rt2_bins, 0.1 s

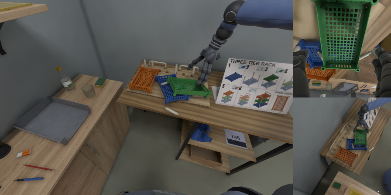R 769 -354 169, -11 36 -93, -99 -9 8, 152, tips 0 -93 176, 15 91 178, -15 90 178. Base. Camera 137 -11 629, 69 -3 -72, -5 -100 0

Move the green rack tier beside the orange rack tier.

0 128 128 121 128 128 128 0 128 128 128 128 128 128 128 128 128 128 128 128
